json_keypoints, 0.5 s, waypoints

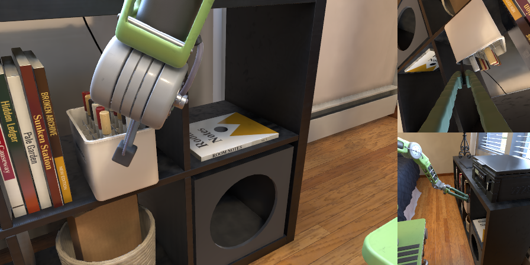R 397 -654 609, -37 -84 -39, 85 -48 23, 8. Camera 630 -81 825, -46 -78 -42, -86 52 -2
{"arm": {"points": [441.7, -552.8, 656.0, 385.5, -647.1, 605.5, 409.2, -660.5, 611.9]}}

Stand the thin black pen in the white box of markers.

{"arm": {"points": [444.6, -541.7, 661.9, 385.6, -634.4, 610.5, 416.5, -651.6, 618.8]}}
